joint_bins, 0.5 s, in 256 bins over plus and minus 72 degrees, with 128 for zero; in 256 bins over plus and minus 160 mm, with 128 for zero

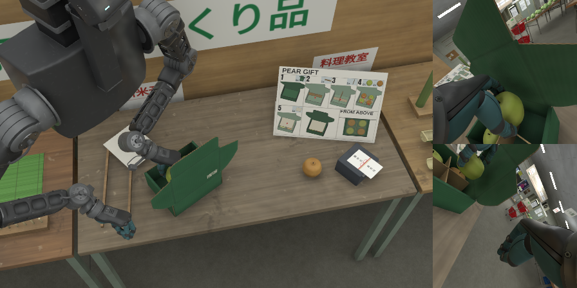R joints -21 54 -65 117 -64 -49 72, 187 -170 950, 36 -17 -92, 78 60 19, 0, tips 13 41 124, 23 47 124, 6 51 125, -10 41 60. L joints -14 28 -74 112 -47 -101 115, 161 103 965, 12 6 -99, -77 -62 -13, 66, tips 15 -7 125, 24 -88 126, 6 -87 125, -10 -43 56. Torso joints 645. Base. Camera 852 -418 2349, -39 42 -82, 77 64 -4

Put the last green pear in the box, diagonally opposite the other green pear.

128 128 128 128 128 128 128 0 128 128 128 128 128 128 128 128 128 128 128 128 129 126 129 128 130 128 126 135 128 128 128 128 128 128 128 128 128 128 128 128 128 128 128 128
